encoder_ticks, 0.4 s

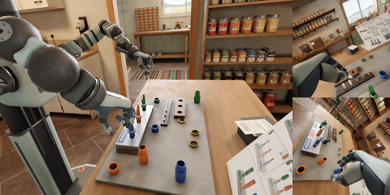R joints 134 46 47 79 43 -43 -95, 562 -270 219, -2 1 -100, 58 81 0, 31, tips 12 18 104, 20 61 105, 5 62 105, -9 34 55. L joints 131 55 58 121 38 18 -17, 544 152 216, 25 -45 -86, -97 -8 -24, 0, tips 13 -33 104, 14 -43 105, 5 -37 56, -8 -35 50. Torso joints 727. Base. Camera 717 -565 460, -23 86 -45, 97 22 -8
3569,2571,2578,2948,2540,1556,972,31,12,18,104,20,61,105,5,62,105,-9,34,55,3540,2673,2707,3423,2482,2252,1857,0,13,-33,104,14,-43,105,5,-37,56,-8,-35,50,727,0,0,2048

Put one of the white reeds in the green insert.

3568,2570,2578,2947,2540,1556,973,31,12,17,104,20,61,105,5,62,105,-9,34,56,3444,2674,2696,3556,2394,2468,1858,0,13,-38,103,15,-38,103,5,-37,56,-8,-35,50,726,0,0,2048
